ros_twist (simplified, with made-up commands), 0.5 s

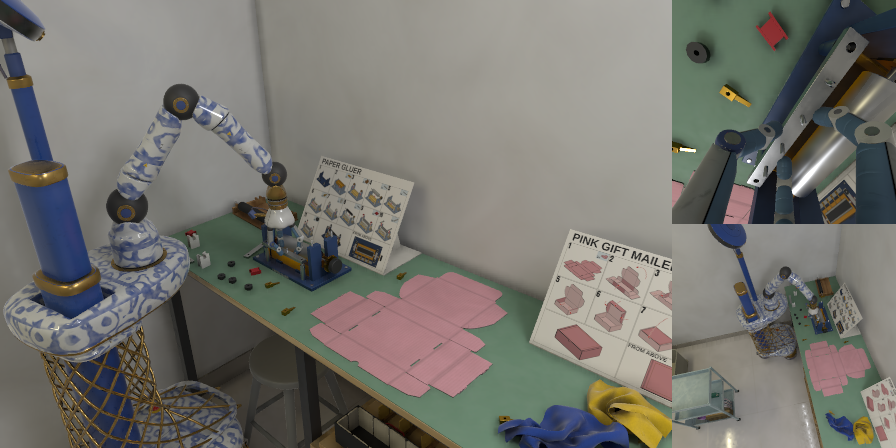R 356 -306 88, 1 0 -100, 97 -26 1, 46, tips 0 -10 147, 36 21 147, -36 21 147. Base. Camera -867 -1330 915, 75 50 -43, 53 -84 -6

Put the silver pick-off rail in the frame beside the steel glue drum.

twist: {linear: {x: 0.001, y: -0.001, z: -0.021}, angular: {x: 0.00, y: 0.00, z: 0.00}}
gripper: {position: 0.031}
thumb: {thumb_x: 0.000, thumb_y: 0.000, thumb_z: 0.000}
index: {index_x: 0.000, index_y: 0.000, index_z: 0.000}
middle: {middle_x: 0.000, middle_y: 0.000, middle_z: 0.000}
cmd_vel: {linear: {x: 0.000, y: 0.000}, angular: {z: 0.000}}
